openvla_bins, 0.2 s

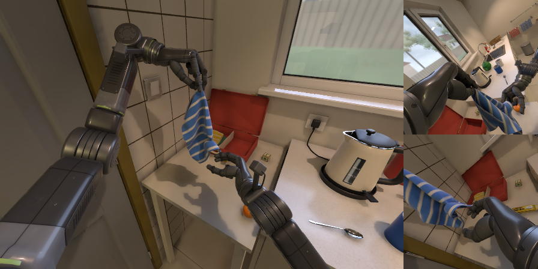R 42 92 543, -82 -10 56, 54 -44 72, 36, tips 15 21 124, 24 72 125, 6 72 125, -10 40 66, -22 39 60. L -5 -134 464, 54 77 35, -82 38 42, 0, tips 12 -40 125, 24 -45 124, 4 -48 126, -10 -43 56, -22 -42 51. Base. Head 14 30. Camera 1438, 0 -85 -52

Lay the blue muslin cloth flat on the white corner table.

121 128 133 128 127 129 95 128 128 128 128 128 128 128 128 128 128 128 128 128 128 128 128 128 128 128 128 128 0 128 128 128 128 128 128 128 128 128 128 128 128 128 128 128 128 128 128 128 128
